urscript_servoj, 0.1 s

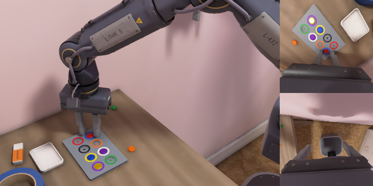R joints -45 40 -7 74 -11 79 43, 441 64 989, 0 0 -100, 0 -100 0, 110. L joints 35 38 0 76 -20 56 -81, 469 513 787, 0 0 -100, 84 55 0, 27. Torso joints 424. Camera -20 843 1299, 57 -60 -57, -72 -69 1
servoj([-0.7856, 0.7002, -0.1194, 1.2883, -0.1949, 1.3861, 0.7444]) # right
rq_move(0) # right
servoj([0.6027, 0.6623, 0.0027, 1.3252, -0.3493, 0.9782, -1.4215]) # left
rq_move(192) # left
set_torso([0.424])

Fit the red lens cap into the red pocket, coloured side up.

servoj([0.6053, 0.6731, 0.0012, 1.3268, -0.3510, 0.9650, -1.4200]) # left
